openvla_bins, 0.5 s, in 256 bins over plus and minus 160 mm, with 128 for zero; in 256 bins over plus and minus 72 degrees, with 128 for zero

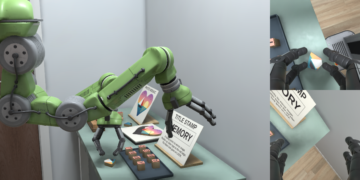R 183 114 1122, 45 81 37, 87 -31 -39, 126, tips 18 -74 147, 18 74 147, -18 74 147, -18 -74 147. L -96 228 1263, -1 99 -17, -100 0 7, 33, tips 18 24 147, 18 -24 147, -18 -24 147, -18 25 147. Base. Camera 1337, -2 -98 -21

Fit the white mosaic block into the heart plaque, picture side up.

128 128 128 128 128 128 255 128 128 128 128 128 128 128 128 128 128 128 128 128 144 131 128 128 128 66 128 128 128 128 128 128 128 128 128 128 128 128 128 128 128
